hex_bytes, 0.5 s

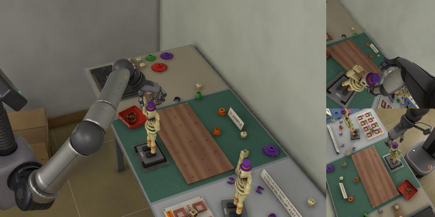R -35 976 1154, 0 100 0, 94 0 35, 53, tips 13 7 105, 20 73 106, 6 73 105, -8 34 55. Base. Camera 1245, 1 66 75, 100 -1 0

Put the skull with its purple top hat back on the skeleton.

7D64895E280080080002A7FF7CA8017FF826805800827802800800800800800800
